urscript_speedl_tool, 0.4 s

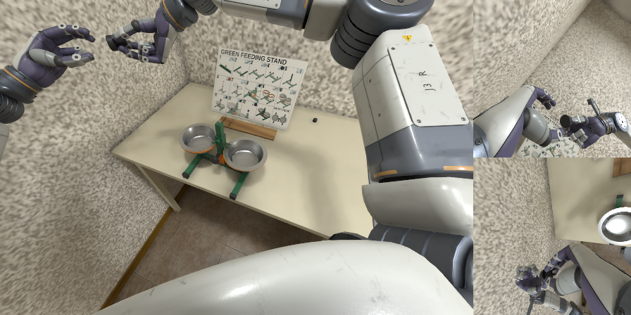R -274 141 459, -96 0 -28, -11 92 37, 5, tips 14 35 124, 24 55 125, 6 56 124, -10 43 56, -22 41 52. L -350 143 438, 96 0 29, 27 38 -88, 48, tips 15 -16 125, 24 -79 125, 7 -79 125, -10 -40 66, -21 -39 60. Base. Head -16 52. Camera 1414, 0 79 61, 100 0 0

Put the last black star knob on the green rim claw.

speedl(in_tool([0.000, 0.000, 0.000, 0.00, 0.00, 0.00]), a=5) # right
rq_move(255) # right
set_thumb([0.000, 0.000, 0.000]) # right
set_index([0.000, 0.000, 0.000]) # right
set_middle([0.000, 0.000, 0.000]) # right
set_ring([0.000, 0.000, 0.000]) # right
set_little([0.000, 0.000, 0.000]) # right
speedl(in_tool([0.005, 0.006, 0.068, 0.19, -0.07, 0.00]), a=5) # left
rq_move(128) # left
set_thumb([0.000, 0.000, 0.000]) # left
set_index([0.000, 0.000, 0.000]) # left
set_middle([0.000, 0.000, 0.000]) # left
set_ring([0.000, 0.000, 0.000]) # left
set_little([0.000, 0.000, 0.000]) # left
set_base([0.000, 0.000, 0.000])
set_head([0.00, 0.00])
